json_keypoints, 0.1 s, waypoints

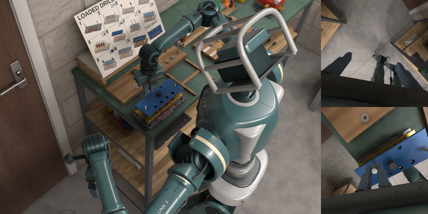R 419 -58 134, -1 1 -100, -49 -87 -1, 15. L 303 382 186, 0 0 -100, 39 -92 0, 110. Base. Camera -129 747 1286, 31 -52 -79, -83 -56 4
{"right": {"points": [420.2, -59.7, 253.9, 427.8, -43.0, 134.0, 410.8, -73.2, 133.8]}, "left": {"points": [302.4, 382.2, 305.8, 328.0, 322.6, 185.7, 277.1, 442.2, 185.8]}, "base": [0.0, 0.0, 0.000]}

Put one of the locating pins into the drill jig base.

{"right": {"points": [418.8, -58.1, 225.6, 425.7, -44.7, 105.7, 411.7, -69.7, 105.5]}, "left": {"points": [302.4, 382.5, 305.6, 328.1, 322.9, 185.6, 277.1, 442.5, 185.7]}, "base": [-0.1, 0.0, 0.000]}
